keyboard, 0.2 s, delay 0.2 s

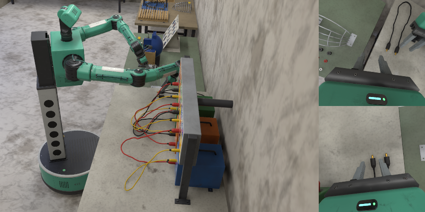R 106 1196 1934, -50 87 -2, -6 -1 100, 43. L -7 1124 2082, 48 87 7, 22 -5 -97, 43. Base. Camera 1287, 4 58 82, 100 -7 0

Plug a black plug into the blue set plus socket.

R> a2 f26 e1 L> f1 w1
